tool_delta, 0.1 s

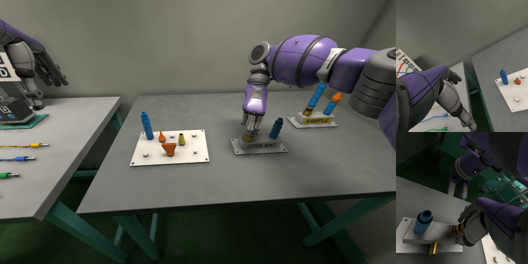R 180 309 390, -1 100 0, -33 0 -95, 31, tips 15 24 125, 24 69 125, 6 70 126, -10 40 66. L -316 135 301, 0 100 0, 30 0 -95, 96, tips 15 12 123, 21 -106 124, 4 -106 125, -13 -107 122. Camera 397, 0 64 77, 100 0 0

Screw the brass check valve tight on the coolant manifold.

R500500500500501501499t500502500i500499501m500499500r500500500 L500500500
